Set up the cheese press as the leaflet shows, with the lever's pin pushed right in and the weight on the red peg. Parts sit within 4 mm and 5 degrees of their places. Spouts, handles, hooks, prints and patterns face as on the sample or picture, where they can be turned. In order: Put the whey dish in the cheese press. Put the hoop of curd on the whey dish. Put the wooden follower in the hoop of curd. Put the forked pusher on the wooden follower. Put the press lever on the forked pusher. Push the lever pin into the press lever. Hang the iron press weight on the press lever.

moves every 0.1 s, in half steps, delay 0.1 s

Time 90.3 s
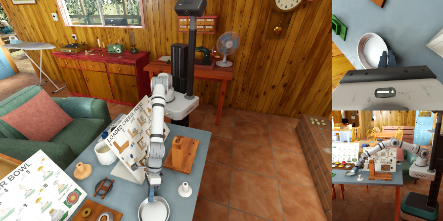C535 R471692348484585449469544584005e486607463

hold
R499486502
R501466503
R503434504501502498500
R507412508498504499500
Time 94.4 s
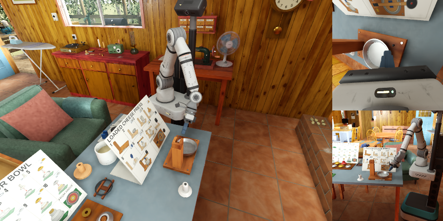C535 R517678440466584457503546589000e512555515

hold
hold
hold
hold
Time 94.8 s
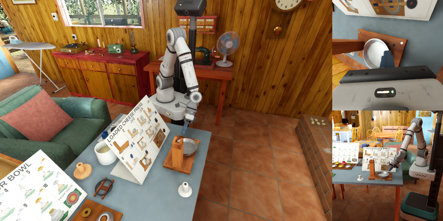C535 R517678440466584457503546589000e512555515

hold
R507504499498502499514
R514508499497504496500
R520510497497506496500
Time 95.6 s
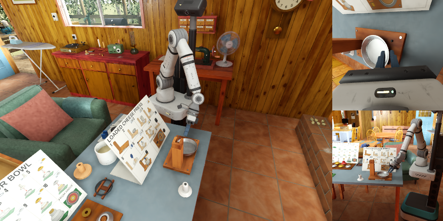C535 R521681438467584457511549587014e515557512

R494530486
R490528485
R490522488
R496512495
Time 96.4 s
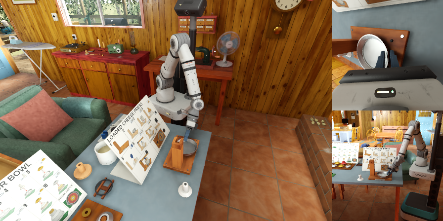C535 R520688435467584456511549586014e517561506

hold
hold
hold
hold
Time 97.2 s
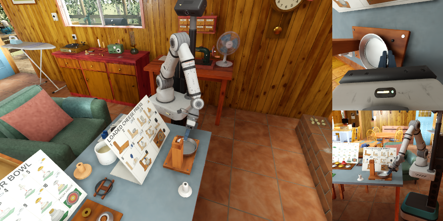C535 R520686436467584457511549587004e516559508

R492486519506500506500
R491490518
R494496511501500503500
R497498505
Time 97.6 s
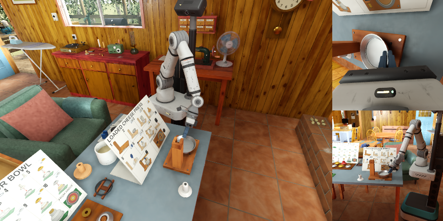C535 R518684439465585460510546588004e515558510

R502498501499500502500
hold
R500498500
hold
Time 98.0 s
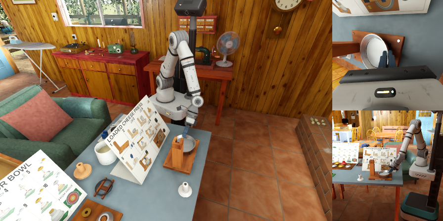C535 R518684440464585460510546588004e515558510

hold
R501500498495500502500
R503502499490500506500
R503508499489500508500
R505512498490500506500
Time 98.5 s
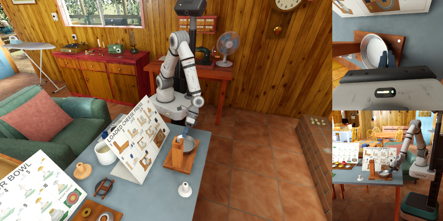C535 R518684439462581456508550586004e517559509

R501514498
R500514500
R500510500
R500504500498500499500
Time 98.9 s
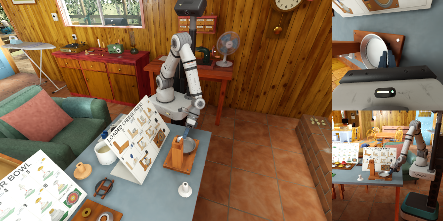C535 R519687439461580454508552585004e519561507

hold
hold
R500500500500500500510
R500500500500500500508
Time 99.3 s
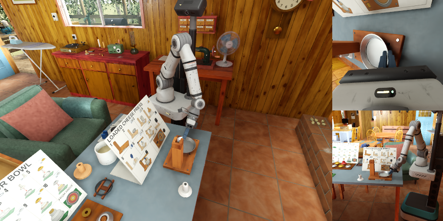C535 R519687439461580454508553585004e519561507

hold
hold
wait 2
R507486508
R514470516
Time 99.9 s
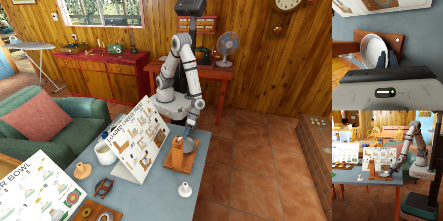C535 R519687439461580454508553585012e519560508

R516450525499502497500
R510438528497506494540
R486424522492512489540
R458416516489516483540
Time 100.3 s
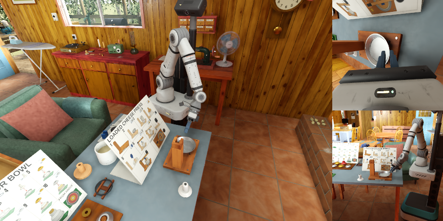C535 R520675445463580453513555583012e514553519

R435414506488518480540
R424416503488520480540
R421418499488520480540
R419420495486520479540
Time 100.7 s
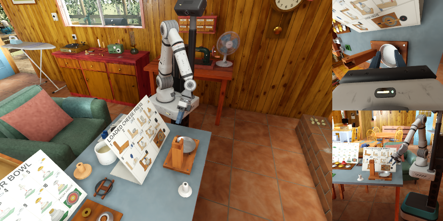C535 R506657445468581451533558575047e499546536

R417420494486520479540
R417422494488520480540
R415424493491520479540
R413426492491520479536
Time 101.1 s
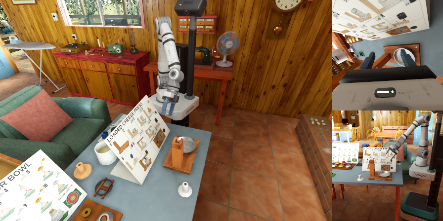C535 R488641445474581448551557564083e492544552

R412428491491520479500
R411428493490518481500
R407432491490518481500
R404436492491520479500
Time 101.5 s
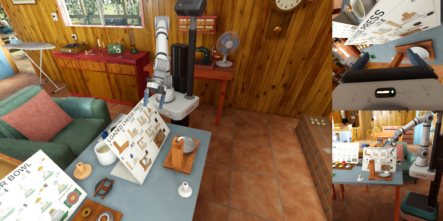C535 R470627443479581446567553552110e491544560

R401442490492520480500
R398450491492518480500
R394464491492518480500
R390478489493518478500
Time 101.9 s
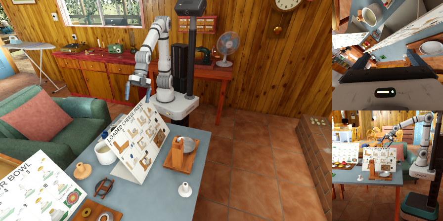C535 R449616442484581444581544540110e491544557

R391502487493518478500
R392524486492518480500
R401548486494518481500
R411566484494518481500
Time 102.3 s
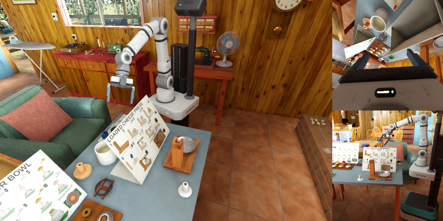C535 R427620439489581442591532528110e484544545

R424582482495518479500
R433590480495518479500
R444596477495518479500
R452598472496516482500
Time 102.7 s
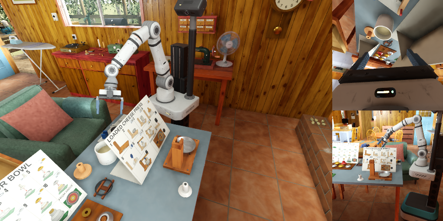C535 R413638435494580440597519515110e470549532

R462602466496516482500
R468600462496516482500
R480588462498514483500
R488570464499512486500
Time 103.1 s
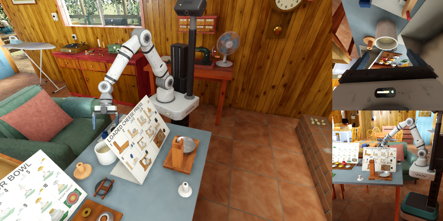C535 R406658427498579439600506504110e457557518

R496546473498508490500
R498524483
R499508493
R499502497
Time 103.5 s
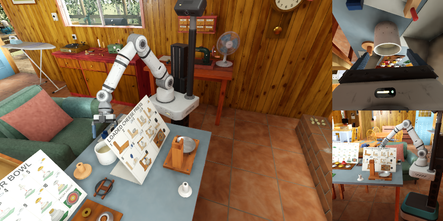C535 R405665423499579438600501501110e454561513

R500500500500502500500
hold
hold
R499512493
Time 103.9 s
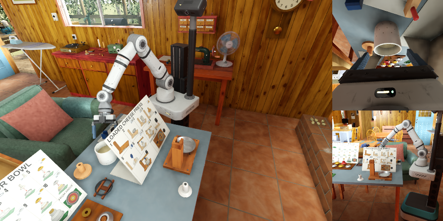C535 R405665423499579438600501500110e454561513

R500526484
R500542470
R500550462
R502554458500498500500
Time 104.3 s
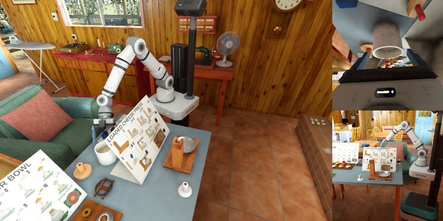C535 R405672418499579438600501500110e451566507

R499552459
R500540470
R501528480
R501512489
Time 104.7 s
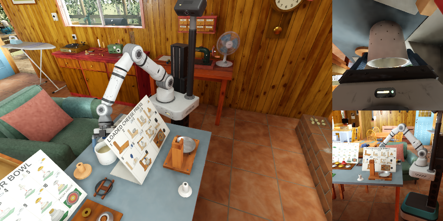C535 R405681411500579438600501501110e448572500

hold
hold
R499498502500500500460
R499498502500500500460
R500498500500500500460
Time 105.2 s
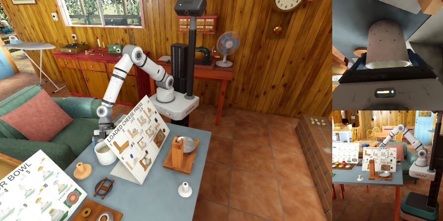C535 R405682410499579438600501501107e448573500

R500500500500500500460
R500500500500500500490
R500500500500500500490
R500500500500500500490
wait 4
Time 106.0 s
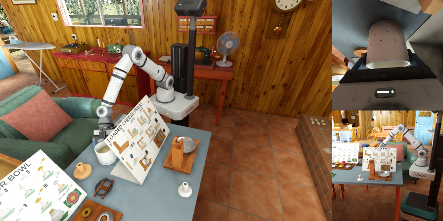C535 R405682410499579438600501501104e448573500

R500482500
R500462500
R501430503498498499500
R502406505498494499500
R502390508500492500500
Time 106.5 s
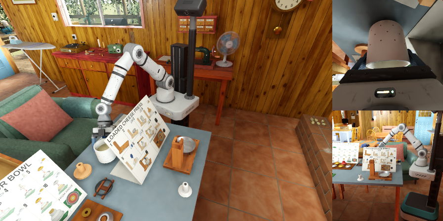C535 R405673411501579438600500502104e451568504

R505384512500490500500
R507382517499488502500
R509380521497488501500
R516384525498488499500
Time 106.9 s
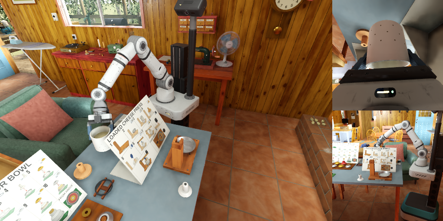C535 R406650414505579439600501509104e456560514

R524386527498488499500
R531388530499488502500
R542392532499488502500
R558400531500488500500
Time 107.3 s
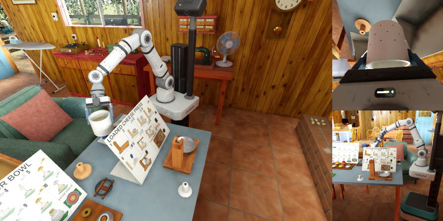C535 R411628419509579439599501517104e464553524

R571408529498488499500
R584422525498488499500
R597434522498488499500
R607454516500488500500
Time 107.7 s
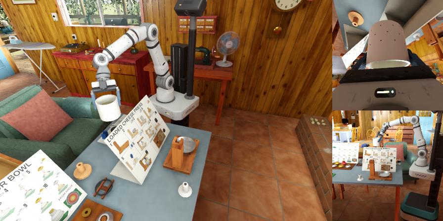C535 R426611425515579440597501525104e475547534

R614468511500488500500
R617486506500488500500
R616500503500486500500
R614514499500486500500
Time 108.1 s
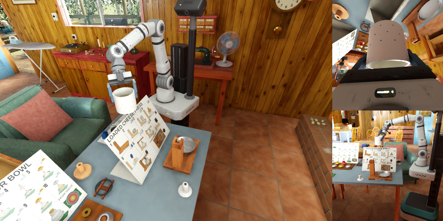C535 R450606427519579442594501533104e483545542

R613522497500488500500
R611532496498488499500
R609540495499488497500
R605548495501488498500
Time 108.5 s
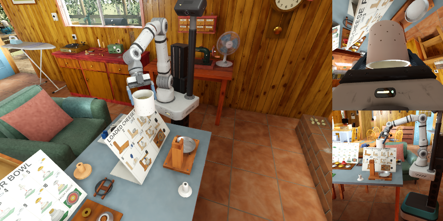C535 R476613426525578443591501542104e487544545

R601554493500488500500
R597562493500486500500
R591568494500486500500
R587574494500488500500
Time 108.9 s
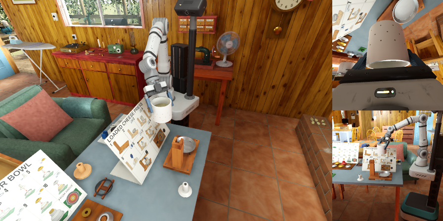C535 R493624424529579446587501549104e489545541

R583580497500488500500
R576586497500488500500
R567592497500488500500
R557598499500488500500
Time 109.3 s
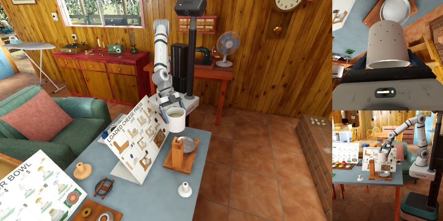C535 R510641423534579448583502556104e491547531

R546600502500488500500
R530592503500488500500
R517578502500490500500
R506554501
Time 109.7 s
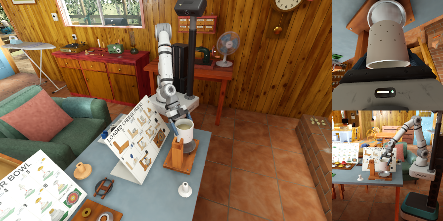C535 R519660423538579451578502563104e493551518

R502530501
R499510502
R499504502
hold
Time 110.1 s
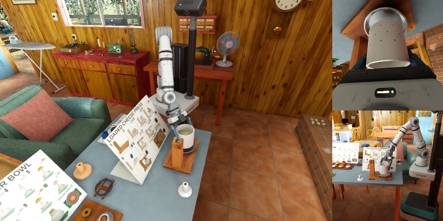C535 R520667423539579452577501564104e494553514

hold
hold
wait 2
R499508502501500498500
R499520502
